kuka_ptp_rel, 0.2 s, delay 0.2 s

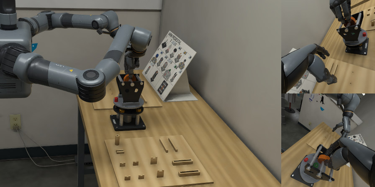R joints 68 51 -46 105 103 -74 -25, 538 -16 1098, 0 1 -100, 1 100 1, 10, tips 16 34 123, 25 60 124, 6 61 124, -14 43 56. L joints 44 80 -34 122 84 -63 13, 557 206 1073, -1 0 -100, -78 63 1, 75, tips 17 -1 123, 28 -92 125, 6 -92 124, -13 -40 67. Torso joints 672. Base. Camera 171 -1664 1723, 23 89 -39, 97 -22 6

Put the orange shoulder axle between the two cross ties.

R: PTP_REL {A1 0.15, A2 -0.06, A3 0.07, A4 -0.19, A5 0.10, A6 -0.14, A7 -0.03}
R: GRIP(11.8)
R: SET_thumb({thumb_x -1.0, thumb_y -11.1, thumb_z 3.0})
R: SET_index({index_x 0.0, index_y 7.0, index_z 2.0})
R: SET_middle({middle_x 0.0, middle_y 6.0, middle_z 2.0})
L: GRIP(75.8)
